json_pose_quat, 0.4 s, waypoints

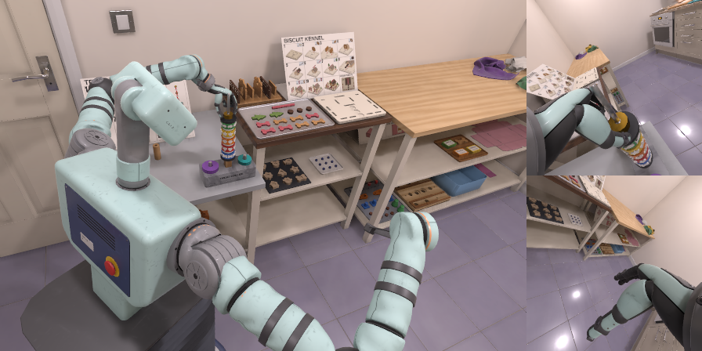R 429 -498 268, 0 0 -100, 100 0 0, 81, tips 13 -10 103, 18 89 104, 3 90 105. L 579 206 291, -11 -34 -93, -93 38 -3, 23, tips 13 -15 104, 13 -63 105, 5 -36 57. Base. Camera -211 -526 942, 62 43 -65, 62 -78 8
{"right": {"position": [0.429, -0.498, 0.268], "rotation": [0.001, -0.707, -0.707, 0.000], "gripper": 0.081, "thumb": [0.013, -0.010, 0.103], "index": [0.018, 0.089, 0.104], "middle": [0.003, 0.090, 0.105]}, "left": {"position": [0.579, 0.206, 0.291], "rotation": [0.143, 0.547, -0.817, 0.112], "gripper": 0.023, "thumb": [0.013, -0.015, 0.104], "index": [0.013, -0.063, 0.105], "middle": [0.005, -0.036, 0.057]}, "base": [0.000, 0.000, 0.000]}

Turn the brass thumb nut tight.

{"right": {"position": [0.430, -0.499, 0.268]}, "left": {"position": [0.578, 0.206, 0.291], "rotation": [0.097, 0.803, -0.567, 0.158], "gripper": 0.026, "thumb": [0.013, -0.012, 0.104], "index": [0.013, -0.066, 0.105], "middle": [0.005, -0.036, 0.062]}}
